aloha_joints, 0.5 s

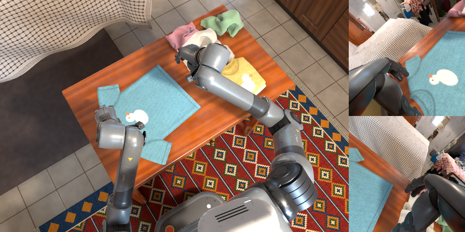R joints 29 43 -15 119 36 -95 35, 587 -229 924, 0 0 -100, 100 6 0, 79, tips 17 -1 124, 28 94 125, 6 96 124, -17 95 121. L joints 25 11 -25 120 3 -105 32, 542 95 885, 0 0 -100, -100 5 0, 80, tips 17 1 124, 28 -95 125, 6 -95 124, -17 -94 121. Torso joints 542. Base. Camera 143 74 1834, 32 -17 -93, -50 -87 -1
[0.439, 0.197, -0.440, 2.103, 0.059, -1.826, 0.561, 0.83, 0.017, 0.001, 0.124, 0.028, -0.095, 0.125, 0.006, -0.095, 0.124, -0.017, -0.094, 0.121, 0.513, 0.745, -0.264, 2.078, 0.636, -1.652, 0.606, 0.83, 0.017, -0.001, 0.124, 0.028, 0.094, 0.125, 0.006, 0.096, 0.124, -0.017, 0.095, 0.121, 0.542, 0.000, 0.000, 0.000]

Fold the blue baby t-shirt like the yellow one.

[0.559, 0.241, -0.426, 1.899, 0.160, -1.695, 0.567, 0.69, 0.017, -0.005, 0.124, 0.028, -0.087, 0.124, 0.006, -0.087, 0.124, -0.017, -0.087, 0.121, 0.595, 0.692, -0.359, 1.924, 0.602, -1.559, 0.578, 0.65, 0.017, 0.005, 0.124, 0.028, 0.087, 0.125, 0.006, 0.089, 0.124, -0.017, 0.087, 0.121, 0.542, 0.000, 0.000, 0.000]
